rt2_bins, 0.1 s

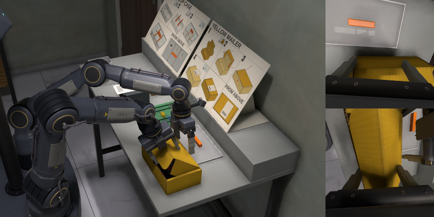R 476 -195 110, 39 -1 -92, 92 0 39, 80. L 580 -128 68, 2 -17 -99, 2 -99 17, 108. Base. Camera 34 -1172 1073, 33 74 -58, 92 -40 0

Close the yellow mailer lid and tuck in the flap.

0 130 128 127 129 138 127 74 128 128 128 128 128 128 5 128 128 128
